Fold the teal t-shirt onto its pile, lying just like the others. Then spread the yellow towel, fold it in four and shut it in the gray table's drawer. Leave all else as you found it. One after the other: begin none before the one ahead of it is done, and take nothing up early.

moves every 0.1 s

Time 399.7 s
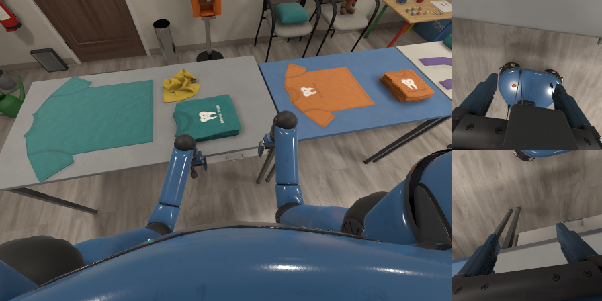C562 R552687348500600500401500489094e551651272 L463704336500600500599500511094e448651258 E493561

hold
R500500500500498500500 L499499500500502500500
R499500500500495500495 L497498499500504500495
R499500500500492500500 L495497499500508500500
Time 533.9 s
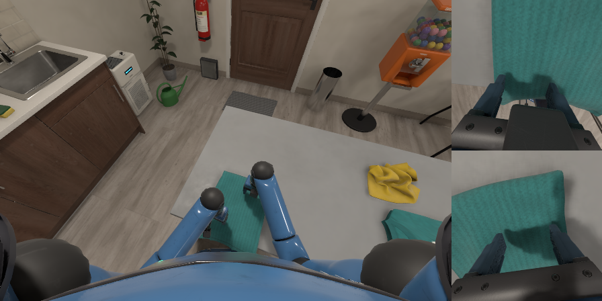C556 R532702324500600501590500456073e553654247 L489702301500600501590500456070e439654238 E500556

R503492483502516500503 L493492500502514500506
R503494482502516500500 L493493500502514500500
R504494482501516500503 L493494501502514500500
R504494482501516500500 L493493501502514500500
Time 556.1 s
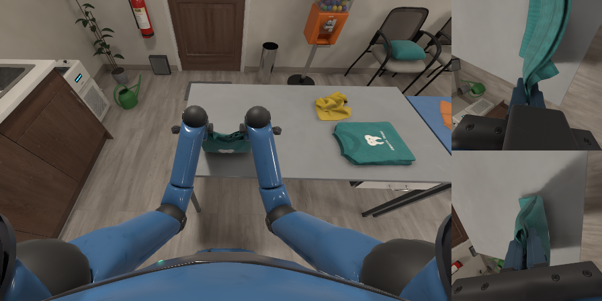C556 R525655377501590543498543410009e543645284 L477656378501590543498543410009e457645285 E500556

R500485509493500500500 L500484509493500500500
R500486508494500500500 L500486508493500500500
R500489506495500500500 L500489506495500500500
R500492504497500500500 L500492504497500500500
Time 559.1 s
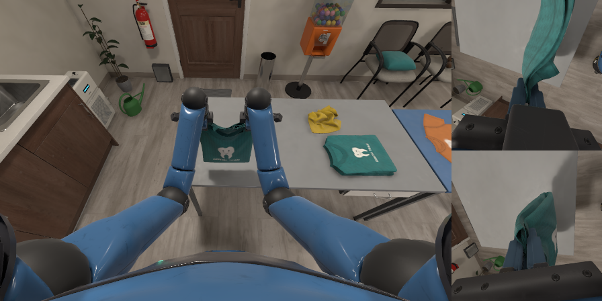C556 R525650380501594534498534406009e541638295 L477650382501594535498535406009e459638297 E500556

L500499500
hold
hold
hold
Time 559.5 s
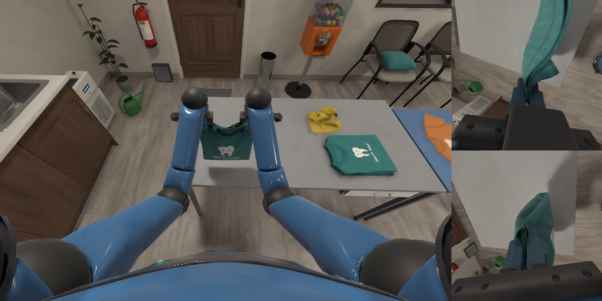C556 R525650380501594534498534406009e541638295 L477650381501594535498535406009e459638296 E500556

hold
hold
hold
hold
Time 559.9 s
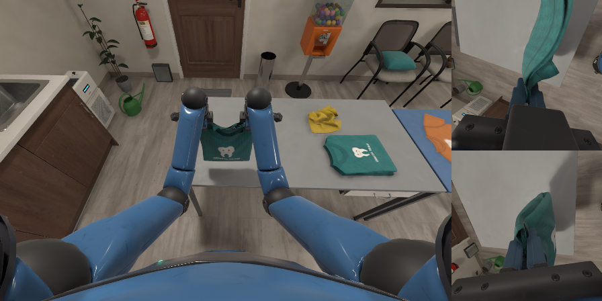C556 R525650380501594534498534406009e541638295 L477650381501594535498535406009e459638296 E500556

hold
R502499500500498499500 L502499497499498499500
R505500501500496499500 L505500494499496499500
R507501501500494499500 L508501492499495498500
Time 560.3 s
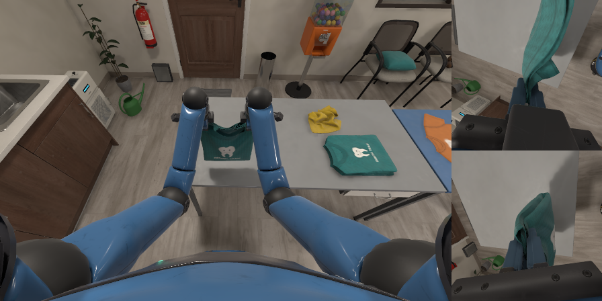C556 R526650381501594534501534406009e541638295 L478650380501594534501534406009e460638296 E500556

R510501502500493498500 L510501489498493497500
R512501503500491498500 L512501487498491496500
R512501504500490498500 L514501487498490496500
R511501503500490498500 L514501486498490496500
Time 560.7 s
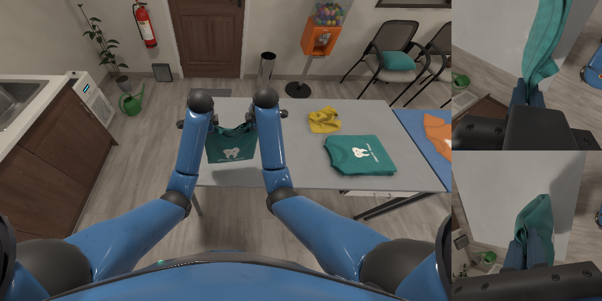C556 R531650382498594534515534407009e544638296 L483651375502595532515531406009e461639294 E500556

R511501503500490497500 L515501486498490495500
R511502503500490497500 L515502486498490495500
R511502504500490498500 L515502486498491496500
R510502503500490498500 L515501487499490496500
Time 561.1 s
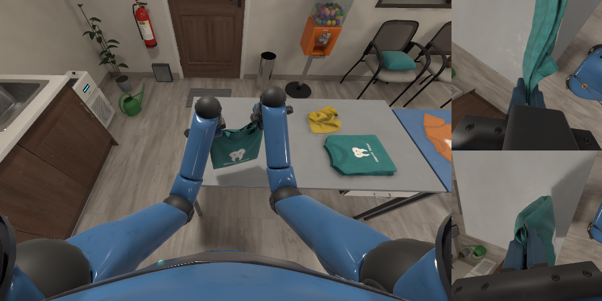C556 R536652384497594534530533411009e547638296 L490652369503596529531527409009e463641291 E500556

R510501503500490497500 L516501487499490495500
R509501503500489497500 L516502487498490495500
R509501503500489497500 L516503487498490496500
R509501503500490498500 L517503488498490496500
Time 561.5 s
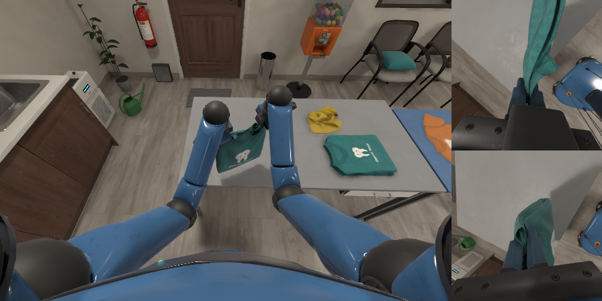C556 R540652385495594533545531417009e549638297 L497653363505596528547522415009e466642288 E500556

R508501503500490498500 L518502488499491495500
R508501502500490497500 L518502488499491495500
R508501502500490497500 L517502488498490495500
R508502502500490498500 L518501488498490496500
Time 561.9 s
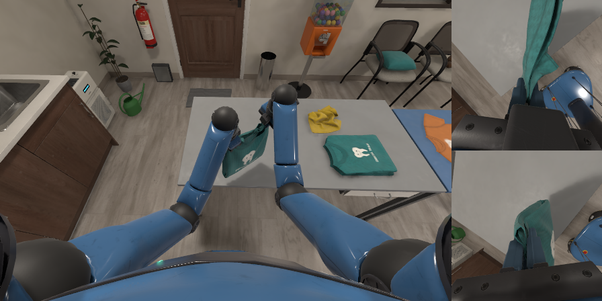C556 R544653386493595531559529425009e551637298 L505654358508596527560517422009e468643285 E500556

R507502502500490498500 L518501488498490496500
R507502501500490497500 L519501488498490495500
R507501501500490497500 L518501488498490495500
R507501501500490498500 L518500487498490496500
